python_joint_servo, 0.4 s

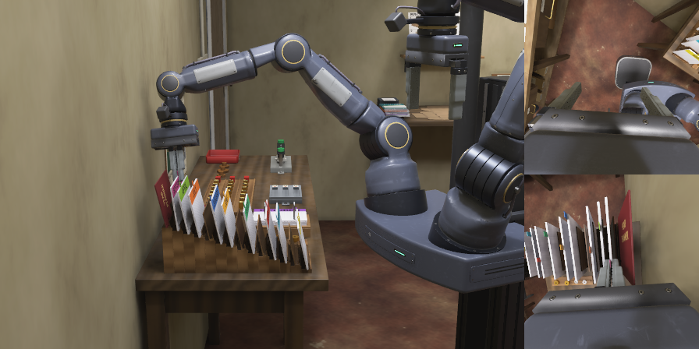R joints 1 44 -15 56 12 78 -80, 607 -260 212, 5 35 -93, 92 -39 -10, 3. L joints 19 -11 18 84 -17 105 -6, 303 327 443, 0 0 -100, 0 -100 0, 110. Torso joints 568. Base. Camera 981 1258 619, -35 -90 -25, -93 37 -1
right.servo_j([0.020, 0.773, -0.258, 0.983, 0.206, 1.363, -1.400])
right.gripper.move(0.003)
left.servo_j([0.330, -0.187, 0.315, 1.472, -0.302, 1.829, -0.101])
left.gripper.move(0.110)
torso.move(0.568)
base.move(0.000, 0.000, 0.000)

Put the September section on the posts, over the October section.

right.servo_j([0.168, 0.682, -0.185, 0.884, 0.332, 1.519, -1.470])
right.gripper.move(0.000)
left.servo_j([0.330, -0.187, 0.315, 1.472, -0.302, 1.829, -0.102])
